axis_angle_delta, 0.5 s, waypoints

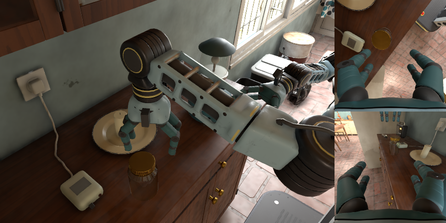R 305 207 144, 24 94 -24, 97 -24 4, 100, tips 18 -59 131, 19 58 131, -19 58 131, -19 -58 131. L 390 549 225, -1 0 -100, -84 -55 1, 81, tips 19 48 131, 19 -48 131, -19 -49 131, -19 49 131. Camera 103 838 661, 49 -58 -65, -76 -65 1

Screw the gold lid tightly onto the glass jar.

done
